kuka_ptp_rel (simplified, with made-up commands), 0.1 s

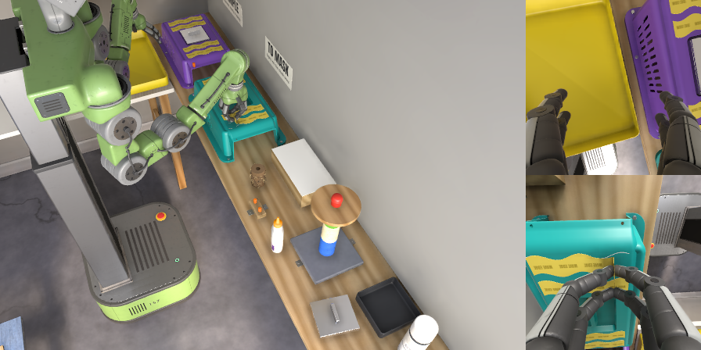R joints -22 -4 82 40 117 162 -46, 486 3 140, -4 14 -99, -100 0 4, 0, tips 18 -4 145, 18 6 145, -18 4 145, -18 -4 145. L joints 60 -19 81 68 117 152 -138, 297 577 160, 14 23 -96, 96 -26 8, 126, tips 18 74 147, 18 -74 147, -18 -74 147, -18 74 147. Torso joints 573. Base. Camera 79 -1172 1256, 27 59 -76, 91 -41 0

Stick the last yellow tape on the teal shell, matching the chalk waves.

R: PTP_REL {A1 0.42, A2 1.71, A3 -0.55, A4 -2.56, A5 0.19, A6 0.76, A7 -0.73}
L: PTP_REL {A1 -0.04, A2 0.06, A3 -0.05, A4 -0.03, A5 -0.01, A6 -0.02, A7 0.04}
